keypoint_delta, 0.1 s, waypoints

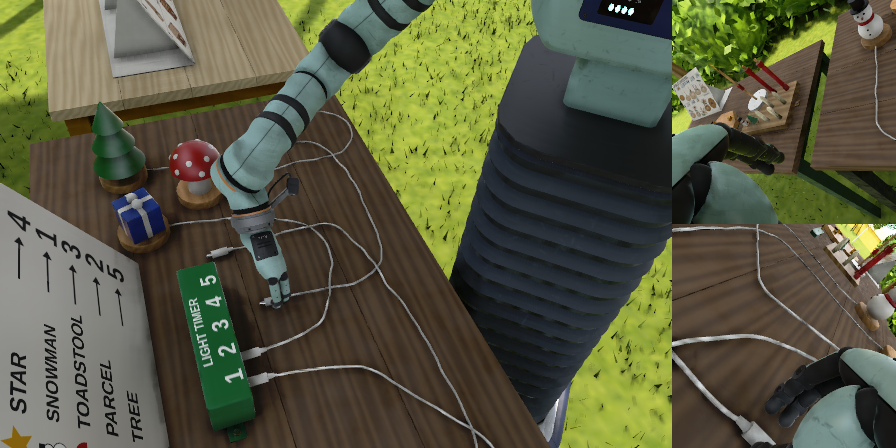R -73 748 538, 0 100 0, 35 0 -94, 21, tips 13 23 104, 20 56 106, 6 57 105. L 480 469 294, 0 100 0, 40 0 92, 81, tips 13 10 103, 18 -89 104, 3 -90 105. Base. Camera 777, 2 74 68, 100 -3 0

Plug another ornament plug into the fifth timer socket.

R500514501498500504501500495t500500500i501501500m501500500 L501500500499501499499500499 B500500500
